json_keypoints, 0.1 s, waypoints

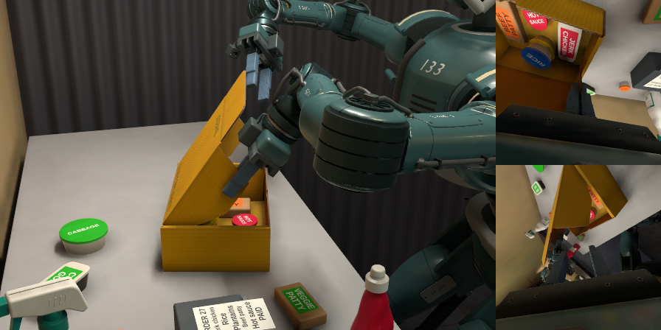R 395 -156 237, 6 79 -61, -48 -52 -71, 40. L 437 118 153, 60 0 -80, -5 100 -3, 2. Base. Camera 399 991 577, 1 -91 -40, -100 -1 0
{"right": {"points": [387.1, -250.9, 310.4, 409.0, -140.9, 258.3, 380.5, -171.8, 215.5]}, "left": {"points": [364.6, 117.8, 248.5, 436.1, 129.2, 152.2, 437.2, 107.2, 152.9]}, "base": [0.0, 0.0, 0.000]}

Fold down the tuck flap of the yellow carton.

{"right": {"points": [393.5, -257.0, 307.1, 414.0, -143.4, 262.6, 382.7, -170.7, 219.2]}, "left": {"points": [366.3, 118.4, 249.4, 436.4, 128.1, 151.9, 437.4, 108.1, 152.7]}, "base": [0.0, -0.1, 0.000]}
